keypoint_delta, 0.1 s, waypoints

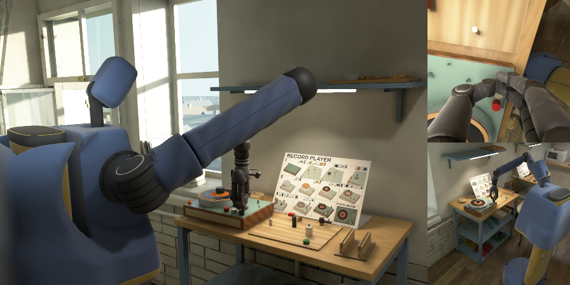R 104 523 1593, -1 100 -2, -52 -2 -85, 0, tips 0 -3 173, 15 2 174, -15 3 175. Base. Camera 623, 0 15 99, 100 3 0

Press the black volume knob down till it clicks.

R498496496501500501501501501t500535475i500475485m500475484 B500500500
